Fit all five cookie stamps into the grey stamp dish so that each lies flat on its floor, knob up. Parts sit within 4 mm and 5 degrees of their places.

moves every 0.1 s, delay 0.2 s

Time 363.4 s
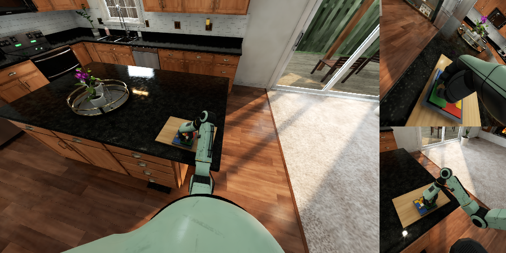C548 R494675378499600499407499536008t520542648i530570650m508569650r487552567e513651294

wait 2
R501501500500500501500
R501503499
R500504499
R500505500
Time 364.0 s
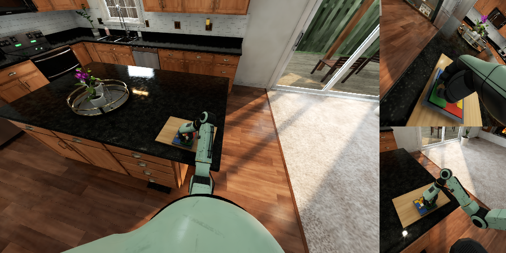C548 R494676378498600499407499536008t520542648i530570650m508569650r487552567e513652294

R500505501
R500505500
R500505500
R500505500
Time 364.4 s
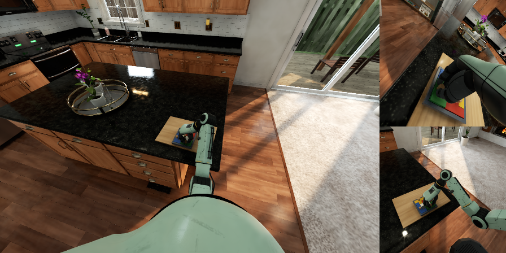C548 R494678378498600499407498536008t520542648i530570650m508569650r487552567e513652293

hold
hold
Rt500506498i500497499m500497499
Rt500502500i500499500m500499500
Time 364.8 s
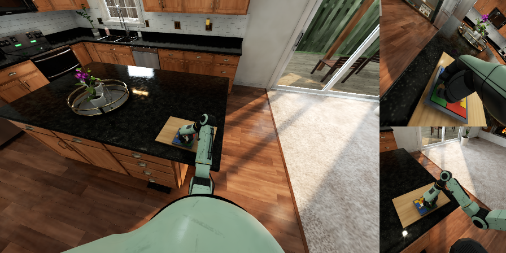C548 R494680378498600499407498536009t520541649i531570650m508569650r487552567e513652293

Rt500499500i500501500m500501500
hold
Rt500499500i500501500m500501500
Rt500499500i500501500m500501500
Rt500497500i500503500m500503500
Rt500496500i500504500m500504500
Rt500498500i500503500
Rm500502500r500498505
R500498500r500497508
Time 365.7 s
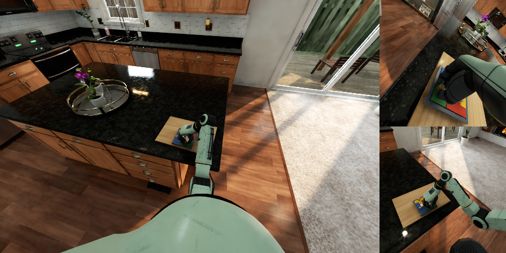C548 R494680378498600499407498536016t520538649i531574650m508573650r487552567e513653293

R500488500r500497509
R500478499500501500500t500499500i500501500m500502500r500499507
R500475495500506500500t500495500i500505500m500505500
R501477490500512499500t500492500i500508500m500508500r500500503
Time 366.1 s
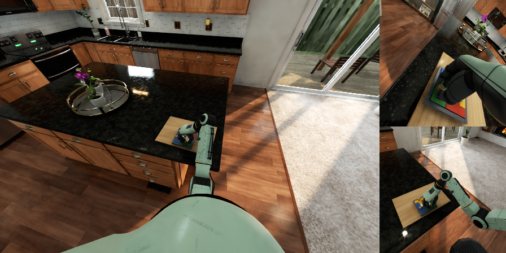C548 R494678378498600499407498536019t520537649i531575650m508575650r487549575e513652293

R501476486500516499500t500490500i500510500m500510500
R500475486500517499500t500491500i500509500m500509500
R500479488500515499500
R500485492500510499500
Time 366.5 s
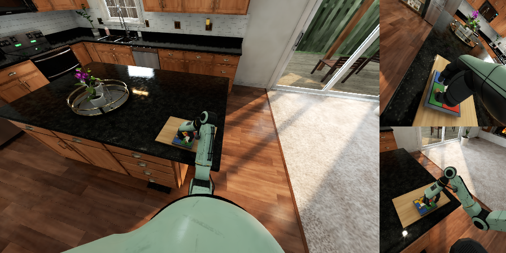C548 R494667374499600500414499550034t519530649i531583650m508583650r487548580e512654290

R500493496499505499500
R500498499
R500500500500500500500
hold
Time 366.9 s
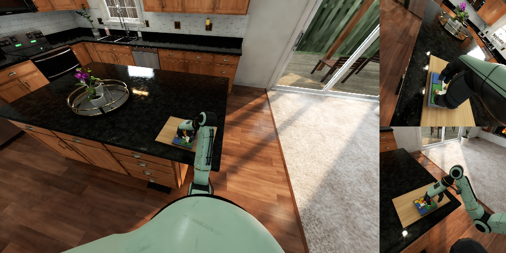C548 R494660370500600500423500564045t519524649i531588650m508588650r487548580e511656288

hold
hold
hold
hold
